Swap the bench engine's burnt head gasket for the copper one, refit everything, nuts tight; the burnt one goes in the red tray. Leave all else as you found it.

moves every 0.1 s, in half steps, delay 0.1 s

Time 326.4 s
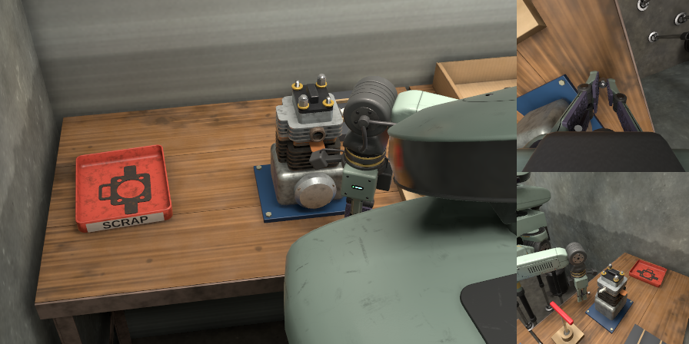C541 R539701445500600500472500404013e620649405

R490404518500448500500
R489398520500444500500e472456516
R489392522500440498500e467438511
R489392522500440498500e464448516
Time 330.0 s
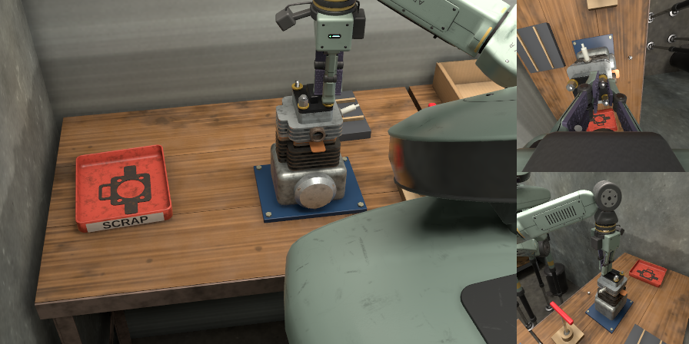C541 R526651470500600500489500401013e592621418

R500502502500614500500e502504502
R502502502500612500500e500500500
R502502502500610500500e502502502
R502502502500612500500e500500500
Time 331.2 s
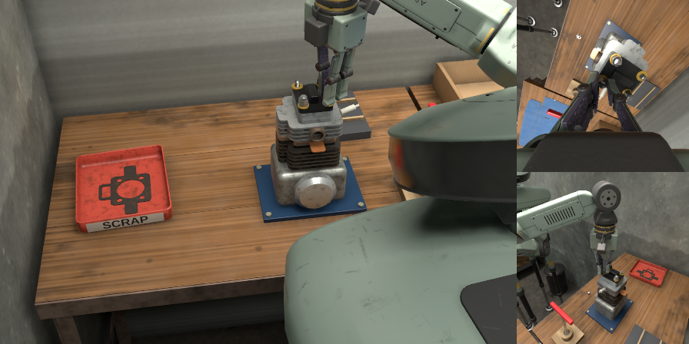C541 R527651471500600500447500585013e593621417

R502500498498606500500
R502500498498564500500
hold
R500500500500504498500
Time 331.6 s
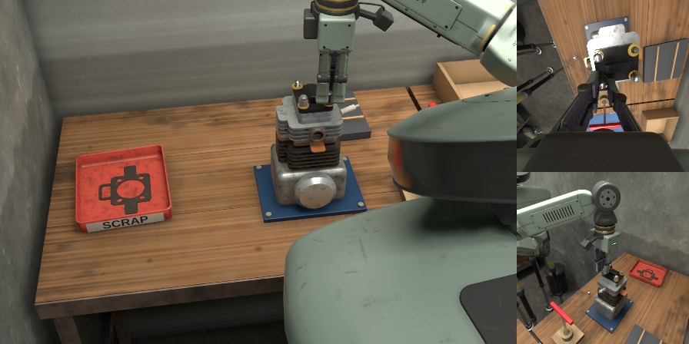C541 R527651470500600500505500600013e593619415

hold
hold
R502500500500496500510
R502500500500490500508
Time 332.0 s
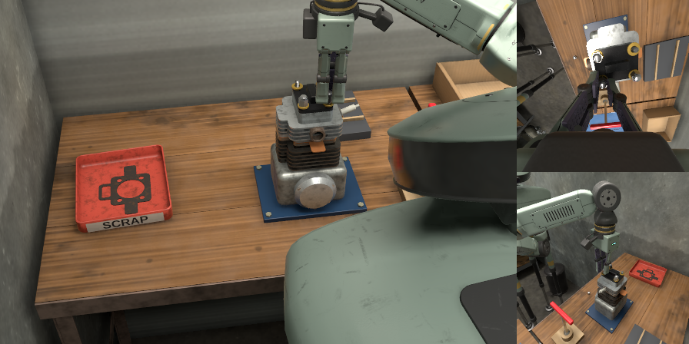C541 R527651470500600500505500600013e592619415

R500500500500468500500
R498500500500444500500
R498500500500418500500
R498498500500398500500e500540529
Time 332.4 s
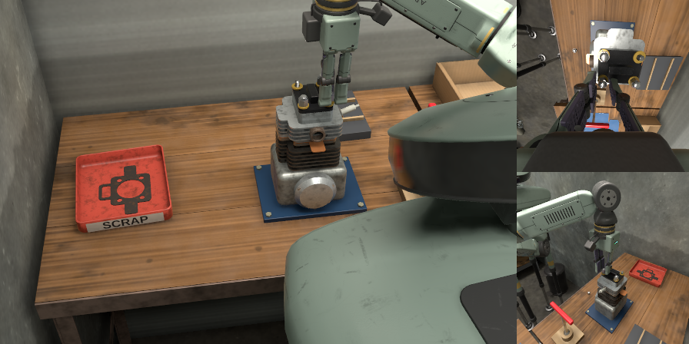C541 R527651470500600500475500597021e593621417

R498498500500390500500
R498500502500388500500
R498500500500388500500
R498500500500388500500e498514510
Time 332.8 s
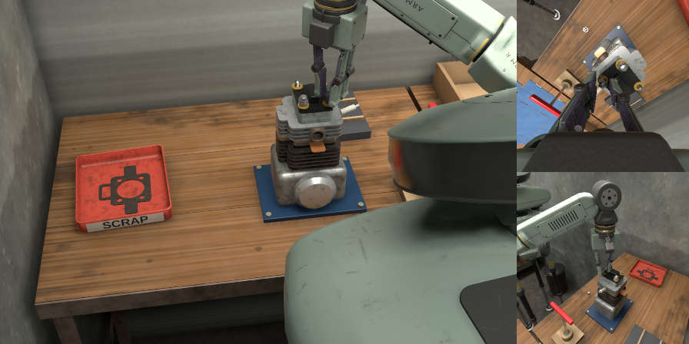C541 R527651471500600500412500548022e593629423

R500502500500388500500e500500502
R500500500500386498500e500496498
R500500500500386500500e500498500
R500500500500388500500e500500500
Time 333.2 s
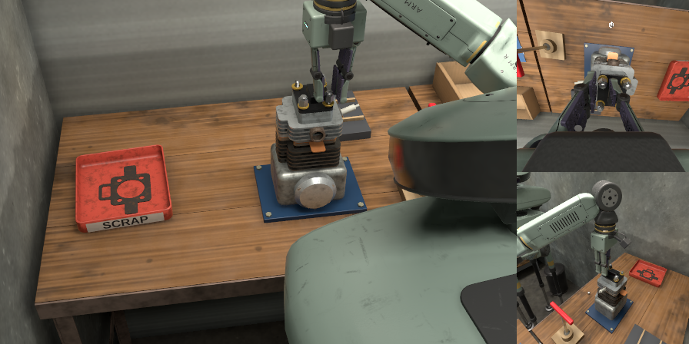C541 R526651470500600500405500468022e592631424

R502500500500386500500e500500500
R500500500500384500500e500500498
R500500500500386500500e500500500
R500500500500386500500e500500500
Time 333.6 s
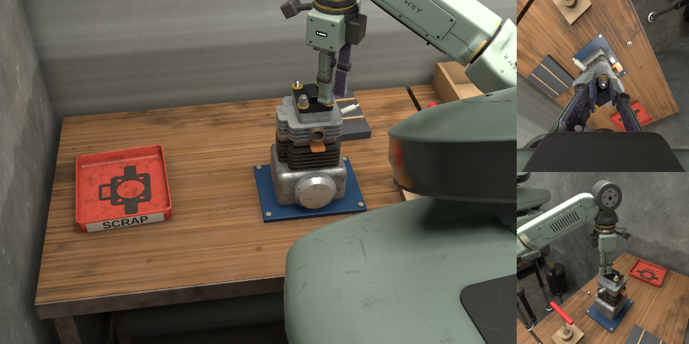C541 R527651471500600500460500409022e592631424

R500500500500386500500e500500500
R500500500500388500500e500500500
R500500500500388500500e500500500
R500500500500388500500e500500500
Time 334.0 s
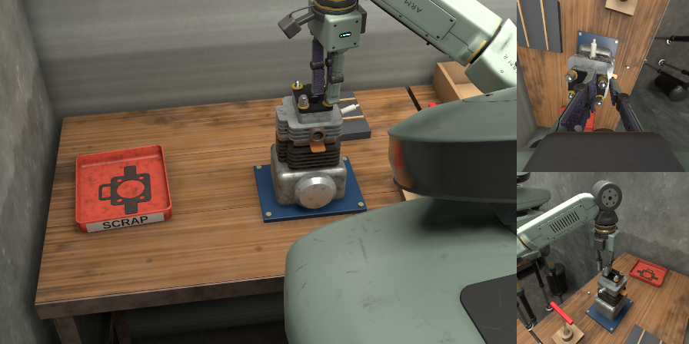C541 R527651471500600500541500409021e592631424

R500500498500388500500e502500498
R500500498500386500500e502500498
R500500498500386500500e500500500
R500500500500388500500e500500500
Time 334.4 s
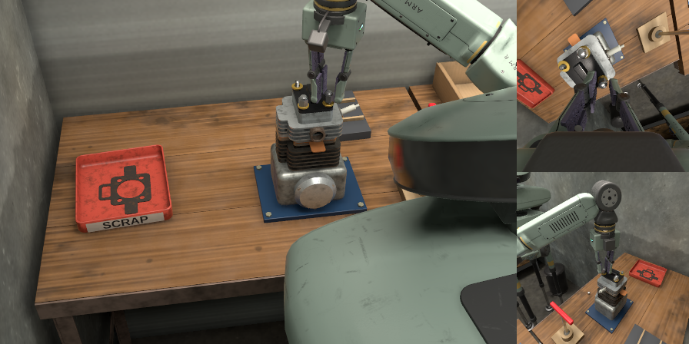C541 R527651470500600500595500469021e592631424

R500500498500394500500e500498498
R502498498500404500487e503498497
R502498500500440500500
R500500500
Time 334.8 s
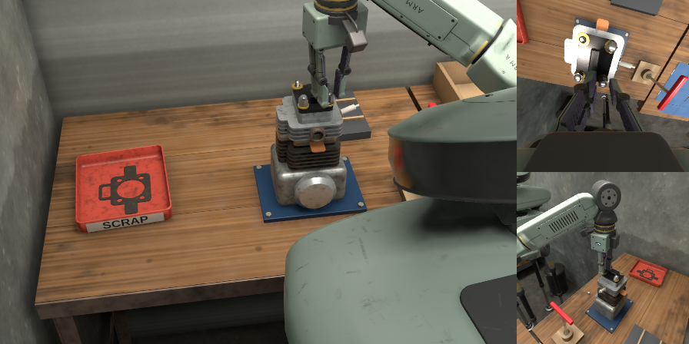C541 R527650470500600500592500540021e593631424

R498502500500518500500
R498500500500552500500
R498500500500582500500e503468478
R498500500500604500494
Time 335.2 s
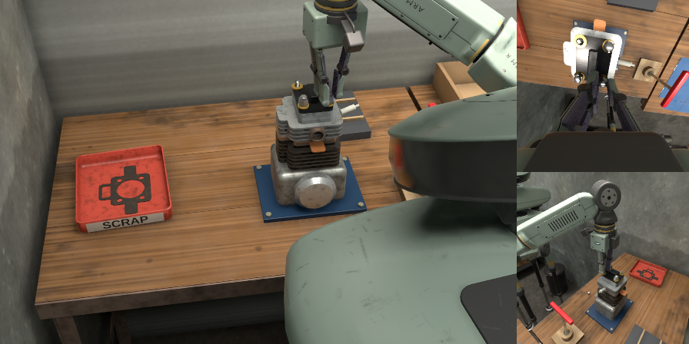C541 R527650470500600500598500521014e593630423

R498500500500610500500
R498500500500612500500
R498500502500612500500e496482489
R498500502500612500500e499504504
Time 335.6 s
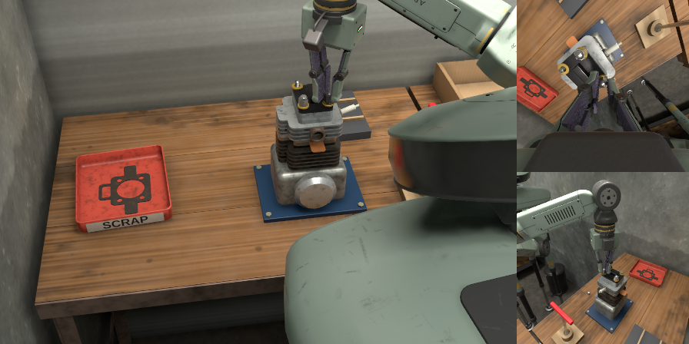C541 R526650470500600500582500443014e593622417

R500500502500612500500e499504504
R500500502500616500500e500502502
R500500502500616500500e500502502
R500500502500612500500e498498500
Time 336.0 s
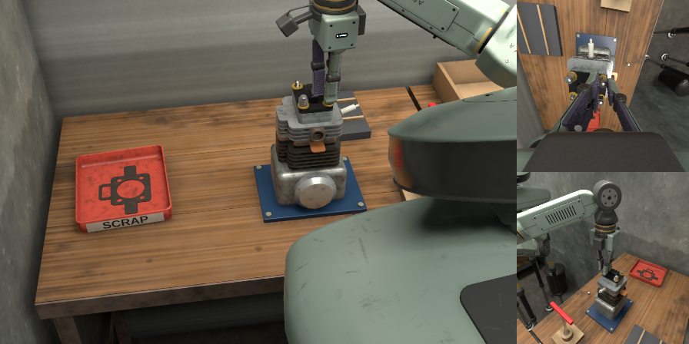C541 R526650470500600500512500401014e592622418

R500500502500612500500e500502502
R502500502500614500500e500500500
R502500502500614500500e500500500
R502500502500612500500e500502500
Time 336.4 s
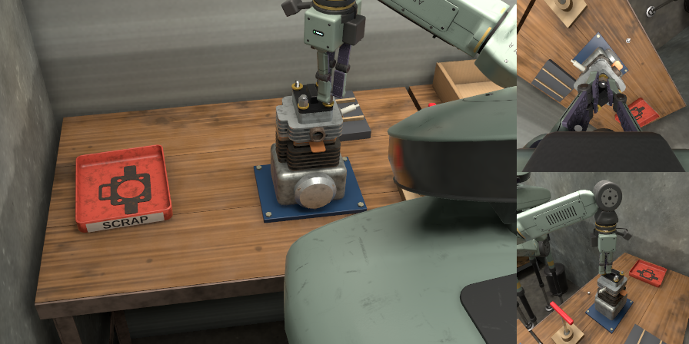C541 R526651471500600500435500424014e592622418

R502500502500612500500e500498498
R502500500500612500500e502502500
R502500500500612500500e502498498
R502500500500614500500e502500498
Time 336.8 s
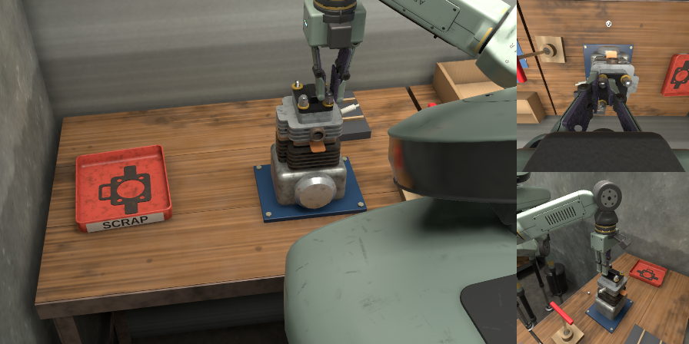C541 R526651471500600500400500497014e592622418

R502500500500612498500e499494494
R502500500500614500500e499496496
R502500498500616500500e502504502
R502500498500616500500e502502502
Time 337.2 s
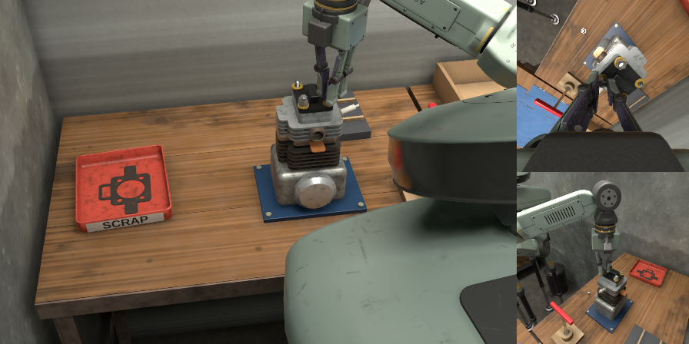C541 R527651471500600500430500572014e593621417

R502500498500612500500e502500500
R500500498500606500500
R500500498500568500500
hold
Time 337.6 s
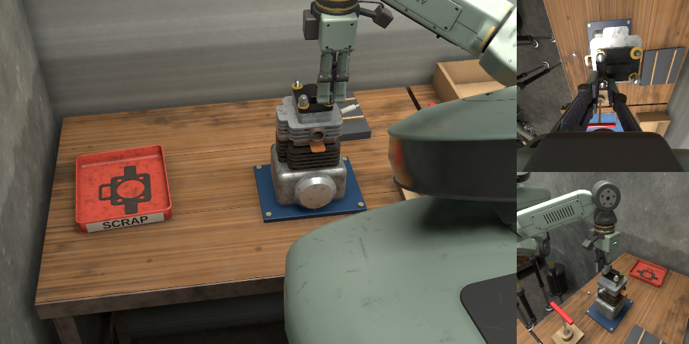C541 R527651470500600500501500600014e593620416

R500500500498504500500
hold
hold
R500500500500496500510
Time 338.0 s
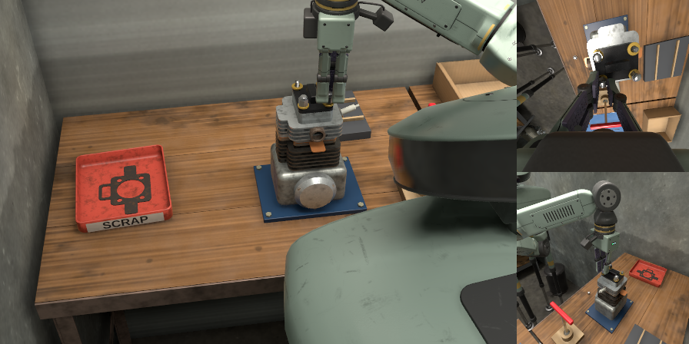C541 R527651470500600500505500600014e593619416

R500500500500490500507
R500500500500468500500
R498500500500444500500e502526519
R498500502500418500500
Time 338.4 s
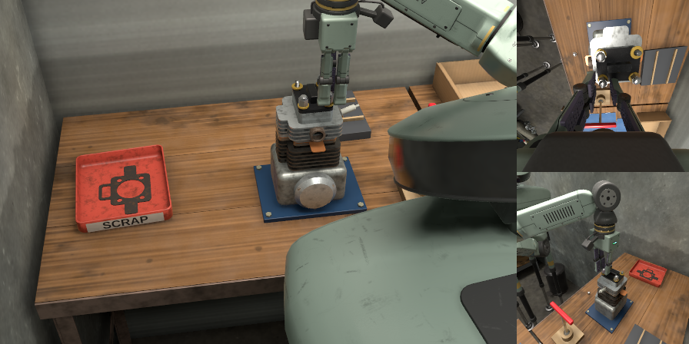C541 R527651470500600500489500599024e593620416

R500500502500398500500
R498500500500388500500
R498500498500386500500
R498500500500386500500e496526518
